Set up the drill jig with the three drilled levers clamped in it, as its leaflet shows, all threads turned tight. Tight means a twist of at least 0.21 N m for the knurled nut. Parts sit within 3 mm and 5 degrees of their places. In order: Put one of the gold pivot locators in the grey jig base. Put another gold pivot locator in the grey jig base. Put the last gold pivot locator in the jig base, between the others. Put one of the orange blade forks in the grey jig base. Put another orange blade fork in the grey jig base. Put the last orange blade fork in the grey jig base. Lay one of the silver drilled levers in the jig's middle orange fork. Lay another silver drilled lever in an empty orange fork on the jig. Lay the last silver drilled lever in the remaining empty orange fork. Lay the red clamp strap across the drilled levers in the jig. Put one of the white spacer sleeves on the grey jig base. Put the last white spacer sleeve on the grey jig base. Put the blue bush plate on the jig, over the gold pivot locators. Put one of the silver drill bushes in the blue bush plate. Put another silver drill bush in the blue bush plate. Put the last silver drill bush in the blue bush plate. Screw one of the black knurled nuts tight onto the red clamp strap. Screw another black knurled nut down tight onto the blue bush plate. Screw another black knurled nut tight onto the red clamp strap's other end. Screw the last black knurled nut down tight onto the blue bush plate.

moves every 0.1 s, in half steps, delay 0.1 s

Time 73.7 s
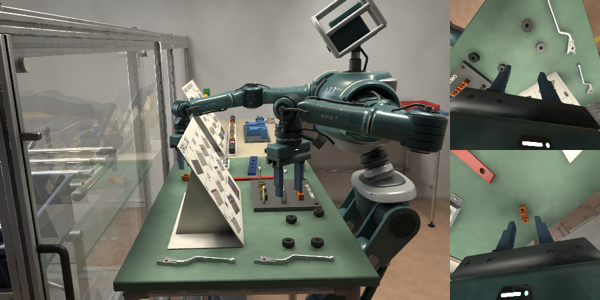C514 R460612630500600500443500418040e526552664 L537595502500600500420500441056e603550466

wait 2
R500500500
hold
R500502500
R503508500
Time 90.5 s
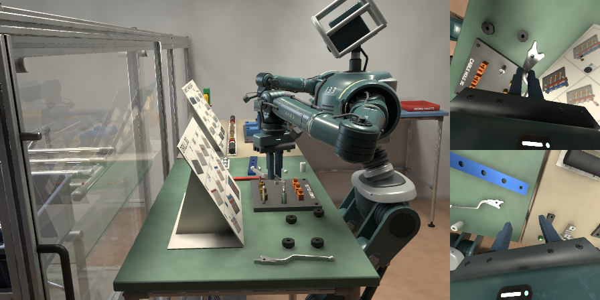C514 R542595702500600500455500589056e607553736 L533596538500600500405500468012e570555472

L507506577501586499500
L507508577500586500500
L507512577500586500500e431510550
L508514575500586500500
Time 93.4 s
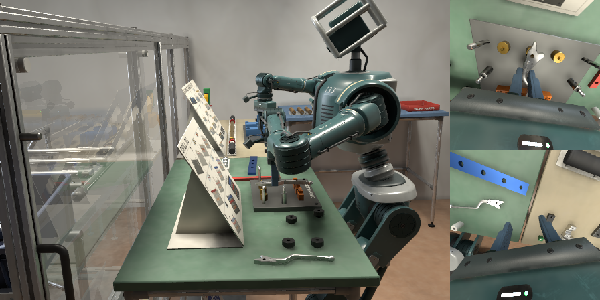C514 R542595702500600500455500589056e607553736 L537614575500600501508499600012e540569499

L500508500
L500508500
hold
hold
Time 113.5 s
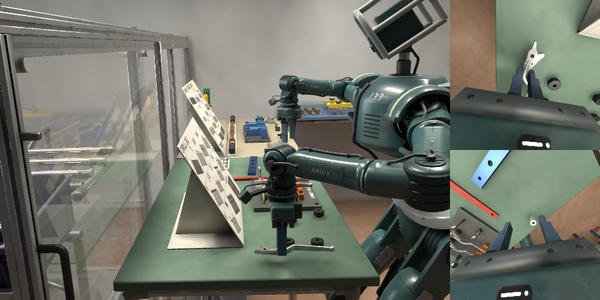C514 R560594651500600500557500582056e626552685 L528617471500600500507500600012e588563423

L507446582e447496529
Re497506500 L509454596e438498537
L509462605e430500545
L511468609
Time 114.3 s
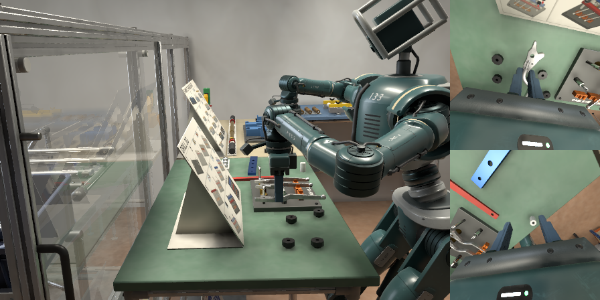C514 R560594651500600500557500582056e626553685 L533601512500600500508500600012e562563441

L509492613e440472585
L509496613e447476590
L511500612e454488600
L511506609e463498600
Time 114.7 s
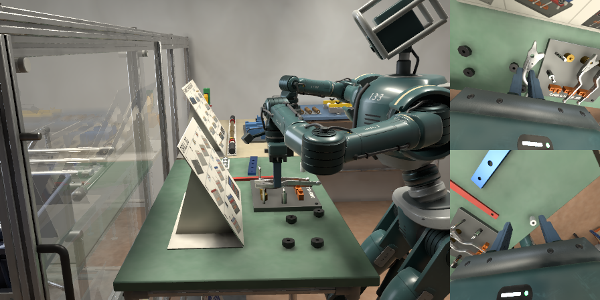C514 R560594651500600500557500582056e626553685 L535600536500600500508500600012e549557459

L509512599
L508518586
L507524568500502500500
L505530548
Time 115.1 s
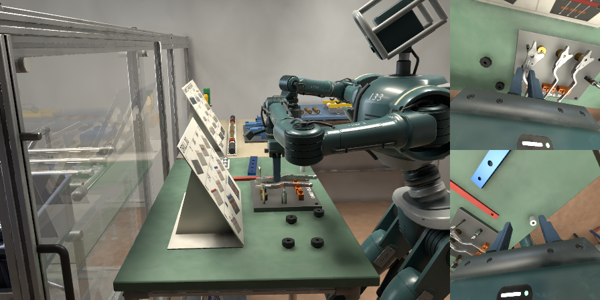C514 R560594651500600500557500582056e626553685 L537603556500600500508500600012e543557479

L502532528
L500530511
L500522503
L500512500
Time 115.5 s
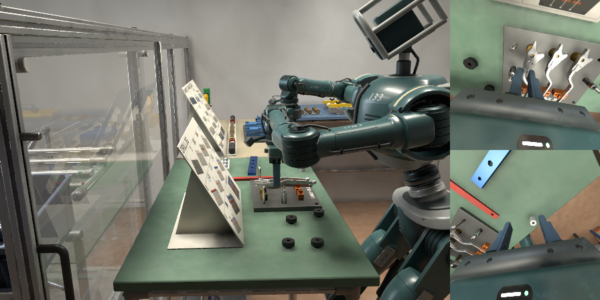C514 R560594651500600500557500582056e626553685 L538609561500600500509500600012e542561486

hold
L500502500
hold
hold
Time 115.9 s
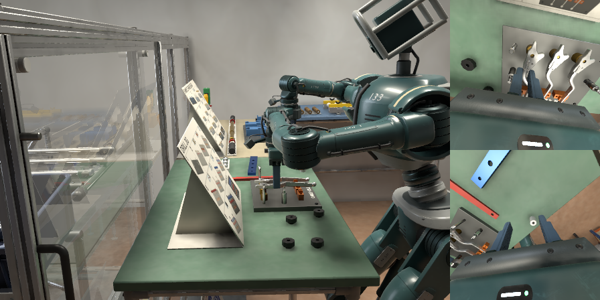C514 R560594651500600500557500582056e626553685 L537610561500600500508500600012e543562486

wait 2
L500502500501500501500
L499506501
L499508501501498501500
L499508501
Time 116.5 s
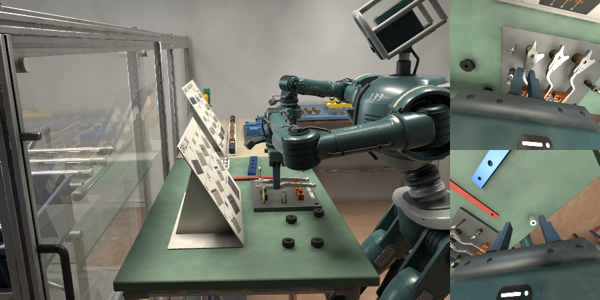C514 R560594651500600500557500582056e626553685 L537611561499600501508499600012e543562485

L500508500
L501510499
L501510499
L500508500
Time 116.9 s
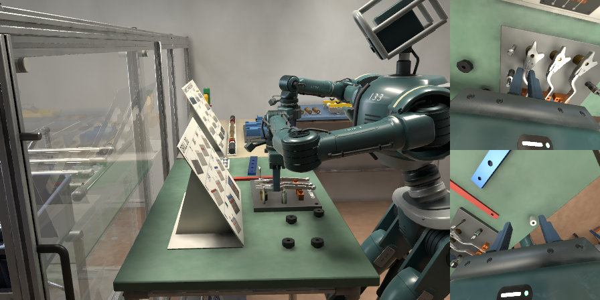C514 R560594651500600500557500582056e626553685 L537613561499600501508499600012e543563485

L500508500
L500508500
L500508500
hold
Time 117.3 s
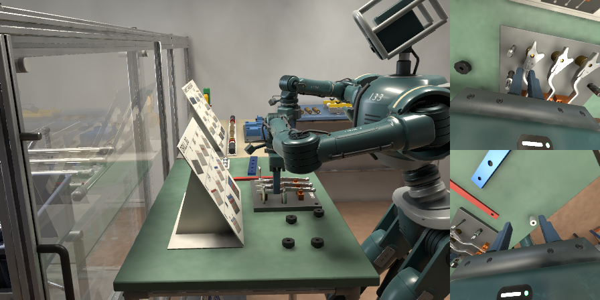C514 R560594651500600500557500582056e626553685 L537615561499600501508499600012e543564485

L500504500
hold
hold
R490500496500492500488 L500502500500500500540
R480502491499486499500 L500502500500500500540
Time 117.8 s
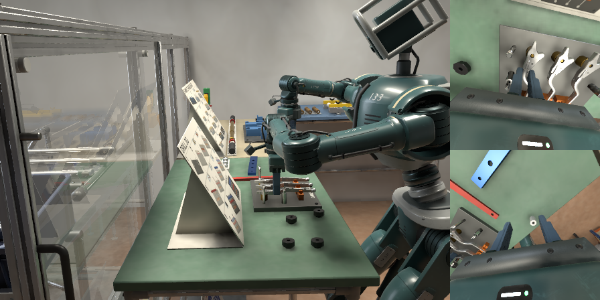C514 R560594651499600500557500582056e626553685 L537615561500600501508499600012e543564485

R464502485499482499500 L499502501500500500540
R449502479500480500500 L499498501500500500533
R433504470500480500500 L500496500
R417506463500480500500 L499494499
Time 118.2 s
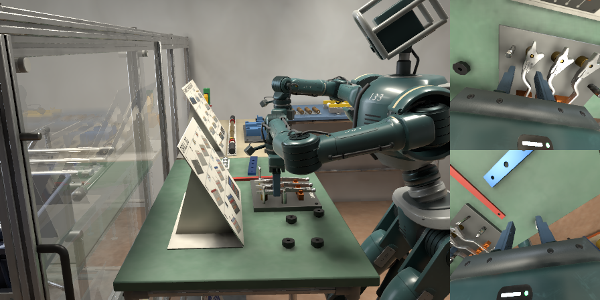C514 R551595647500600500545500589044e618551685 L537615561500600501508499600045e543565485

R407508459500480500500 L499488499500494500500
R403512457500480500500 L500478497500486500500
R403516457500480500500 L503464486500482500500
R403520457499482501500 L506456469500482500500
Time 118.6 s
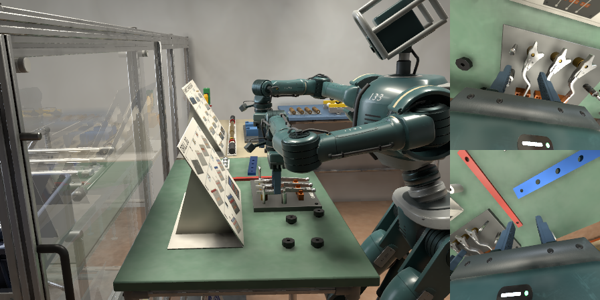C514 R532597639501600500532500595044e597547680 L537612561500600501501499600056e543563485

R406524457500482503500 L511454442500482500500
R410530461500480503500 L514458420500482500500
R424534467501480501500 L517466403500484500500
R438538473500480500500 L519474393499484499500e533486399
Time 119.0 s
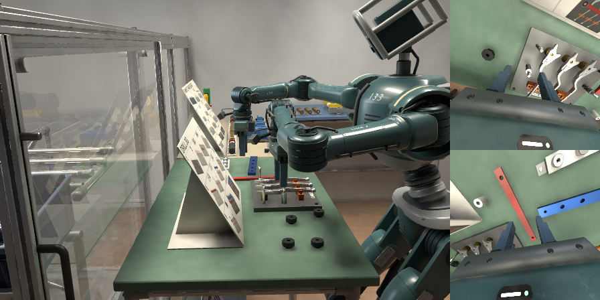C514 R513603631501600500518500598044e578547671 L540603547499600501488499599056e544560474

R456540484499482501500 L521478389499482499500e543486395
R472540491500482503500 L521482389499482499500e551488401
R487534496501484501500 L521486389499484499500e561492402
R494524497500488500500 L521488389499484499500
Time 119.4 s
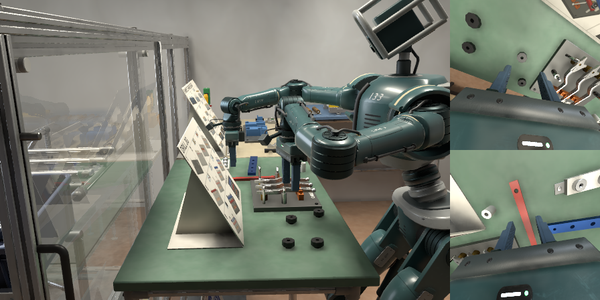C514 R504611627501600500505500600044e569550664 L543598524499600501476499597056e553557453

R499516499 L522490387499482499500
R499508501 L522492387499482499500
L521492389499484499500
L521494389499484499500
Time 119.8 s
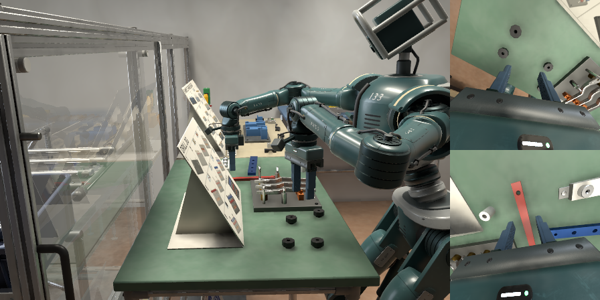C514 R504614627501600500501500600044e568551664 L548596501499600501464499593056e570556432

L519496387500482500500
L521496389500482500500
L521496389499482499500
L521496389499484499500
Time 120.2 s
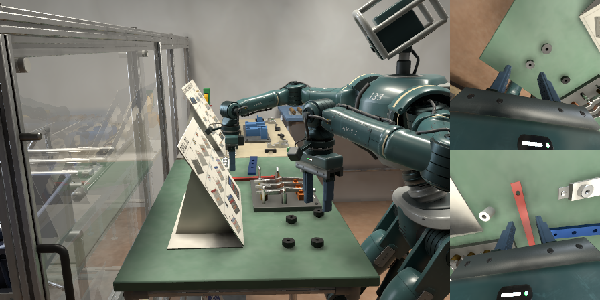C514 R504614627501600500501500600044e568551664 L552595477499600501453499588056e595554419

L519498387499484499500
L520500394499484499500
L514500422497486500500
L508500456499490501500
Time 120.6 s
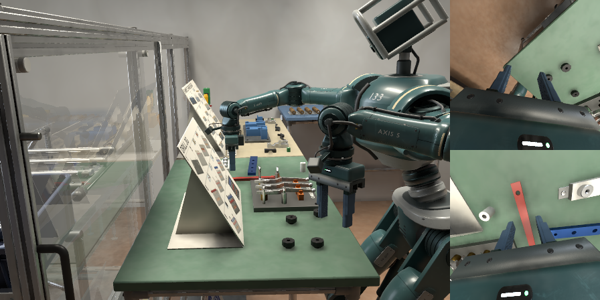C514 R504614627501600500501500600044e568551664 L555595455500600501442500582056e617550415

L503500483
hold
hold
L499500501
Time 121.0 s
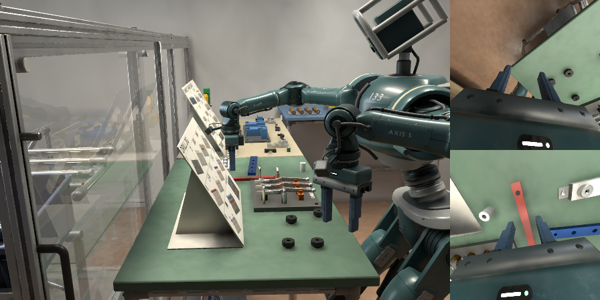C514 R504614627501600500501500600044e568551664 L556595451499600500440499580056e623549415

hold
hold
R503510497
R504520496
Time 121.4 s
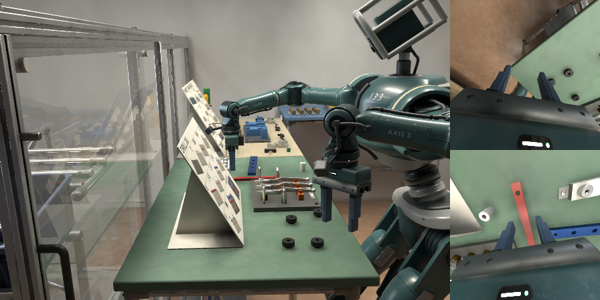C514 R504614627501600500501500600044e568551664 L556595451499600500440500580056e622549415

R503536497500498500500
R501546499
R501544499
R501534499
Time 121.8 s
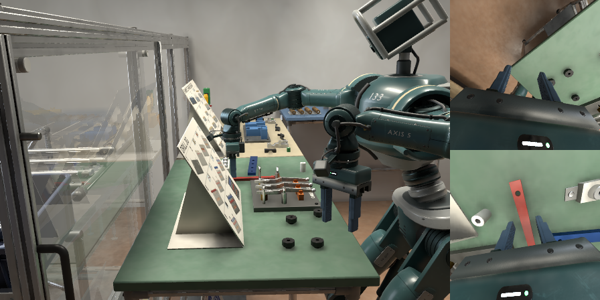C514 R505621627501600500500500600044e568554663 L556595451499600500440500580056e622549415

R500520500
R500510500
hold
hold
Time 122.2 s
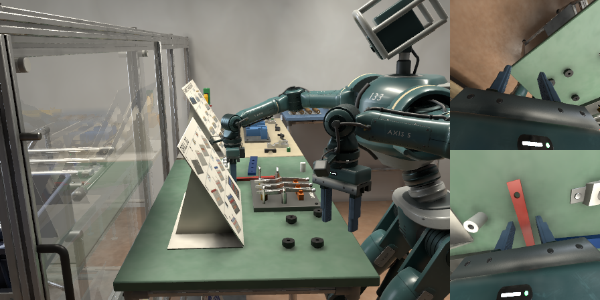C514 R505625627501600500500500600044e568556663 L556595451499600500440500580056e622549415

R500500500500500500460
R500500500500500500460
R500500500500500500460
R499500499500500500466
hold
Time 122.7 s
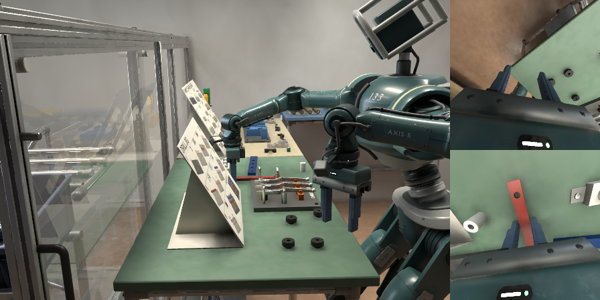C514 R505625627501600500500500600021e568556663 L556595451499600500440500580056e622549415

hold
R500500500500498500500
R500490500500490500500
R501478499500480500500e504482504
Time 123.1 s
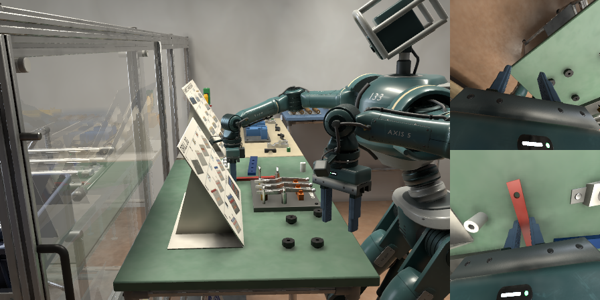C514 R505625626501600500499500600019e568556663 L556595451499600500440500580056e622549415

R504458496500470500500
R507442490500462500500
R513428476500458500500
R525420462500458500500
